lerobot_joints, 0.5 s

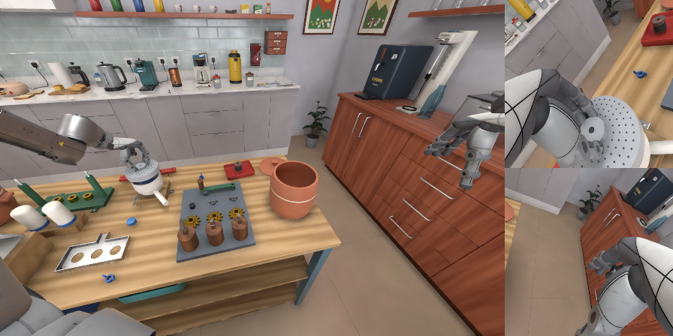R joints 66 77 -29 109 -103 94 -136, 567 -290 373, 0 0 -100, 100 0 0, 104, tips 9 -10 133, 25 112 135, 7 113 135, -11 113 131. L joints -40 133 -16 97 45 16 80, 535 641 178, 0 -2 -100, -100 1 0, 30, tips 15 -27 134, 26 -73 135, 6 -74 135, -11 -47 60. Torso joints 679. Base. Head 18 38. Camera 136 28 610, 75 24 -62, 31 -95 0
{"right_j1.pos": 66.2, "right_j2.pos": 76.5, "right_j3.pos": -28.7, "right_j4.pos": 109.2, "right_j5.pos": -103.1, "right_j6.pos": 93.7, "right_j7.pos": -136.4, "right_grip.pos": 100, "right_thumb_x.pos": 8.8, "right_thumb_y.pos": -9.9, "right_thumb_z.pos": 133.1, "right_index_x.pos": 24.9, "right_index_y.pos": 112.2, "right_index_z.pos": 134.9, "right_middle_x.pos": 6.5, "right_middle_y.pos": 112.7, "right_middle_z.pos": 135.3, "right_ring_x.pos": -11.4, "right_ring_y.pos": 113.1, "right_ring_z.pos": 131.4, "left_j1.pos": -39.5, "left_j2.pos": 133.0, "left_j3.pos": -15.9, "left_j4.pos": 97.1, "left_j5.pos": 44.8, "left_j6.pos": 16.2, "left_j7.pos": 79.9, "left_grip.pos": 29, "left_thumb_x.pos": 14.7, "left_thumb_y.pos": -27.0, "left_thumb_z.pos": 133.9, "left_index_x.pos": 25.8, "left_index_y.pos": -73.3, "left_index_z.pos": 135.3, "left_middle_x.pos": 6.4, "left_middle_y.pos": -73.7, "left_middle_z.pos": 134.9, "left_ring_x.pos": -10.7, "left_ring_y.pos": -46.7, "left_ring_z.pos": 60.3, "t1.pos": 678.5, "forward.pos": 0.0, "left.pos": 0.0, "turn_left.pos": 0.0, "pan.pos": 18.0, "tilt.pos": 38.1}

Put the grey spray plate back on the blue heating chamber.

{"right_j1.pos": 66.2, "right_j2.pos": 76.5, "right_j3.pos": -28.7, "right_j4.pos": 109.2, "right_j5.pos": -103.1, "right_j6.pos": 93.7, "right_j7.pos": -136.4, "right_grip.pos": 100, "right_thumb_x.pos": 8.8, "right_thumb_y.pos": -9.9, "right_thumb_z.pos": 133.1, "right_index_x.pos": 24.9, "right_index_y.pos": 112.2, "right_index_z.pos": 134.9, "right_middle_x.pos": 6.5, "right_middle_y.pos": 112.7, "right_middle_z.pos": 135.4, "right_ring_x.pos": -11.4, "right_ring_y.pos": 113.1, "right_ring_z.pos": 131.4, "left_j1.pos": -40.8, "left_j2.pos": 132.2, "left_j3.pos": -14.4, "left_j4.pos": 96.9, "left_j5.pos": 44.8, "left_j6.pos": 15.5, "left_j7.pos": 79.4, "left_grip.pos": 15, "left_thumb_x.pos": 14.7, "left_thumb_y.pos": -55.0, "left_thumb_z.pos": 124.9, "left_index_x.pos": 23.7, "left_index_y.pos": -58.6, "left_index_z.pos": 131.3, "left_middle_x.pos": 6.1, "left_middle_y.pos": -60.0, "left_middle_z.pos": 129.9, "left_ring_x.pos": -10.7, "left_ring_y.pos": -46.8, "left_ring_z.pos": 60.3, "t1.pos": 678.6, "forward.pos": 0.0, "left.pos": 0.0, "turn_left.pos": 0.0, "pan.pos": 17.9, "tilt.pos": 38.1}
